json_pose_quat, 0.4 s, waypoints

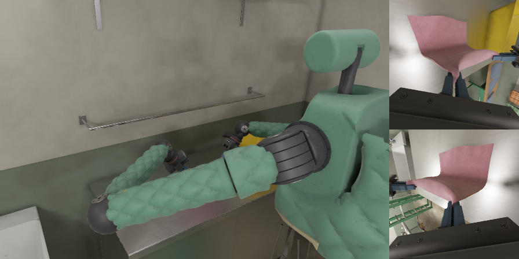R 678 -125 170, 6 63 -78, 19 -77 -61, 3. L 706 93 170, -9 -63 -77, -37 -70 61, 7. Base. Camera -270 881 948, 70 -59 -40, -64 -77 3
{"right": {"position": [0.678, -0.125, 0.170], "rotation": [0.328, -0.939, -0.079, -0.062], "gripper": 0.003}, "left": {"position": [0.706, 0.093, 0.170], "rotation": [0.336, 0.922, -0.192, 0.020], "gripper": 0.007}, "base": [0.000, 0.000, 0.000]}

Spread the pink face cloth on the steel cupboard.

{"right": {"position": [0.637, -0.119, 0.134], "rotation": [0.334, -0.939, -0.070, -0.034], "gripper": 0.000}, "left": {"position": [0.665, 0.098, 0.135], "rotation": [0.337, 0.923, -0.187, -0.006], "gripper": 0.006}}
